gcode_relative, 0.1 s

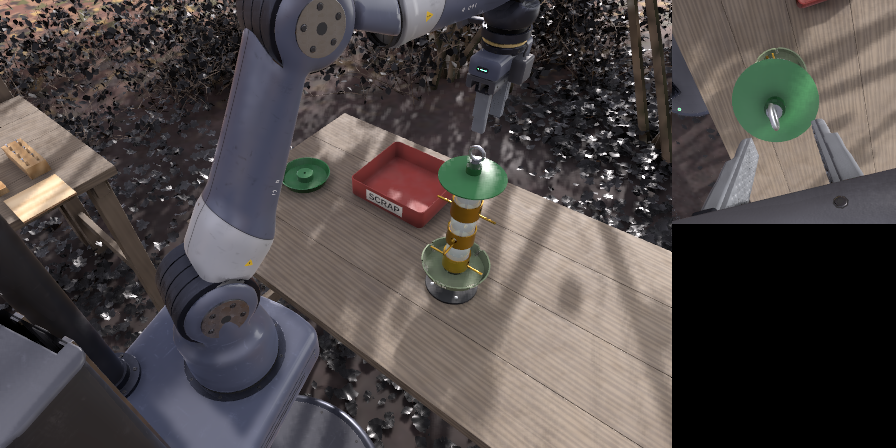R 505 -266 448, 0 0 -100, 96 -27 0, 50. Base. Camera -187 -341 881, 61 34 -71, 43 -90 -6

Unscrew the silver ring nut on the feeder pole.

G91 G1 X-1.3 Y0.2 Z-4.3
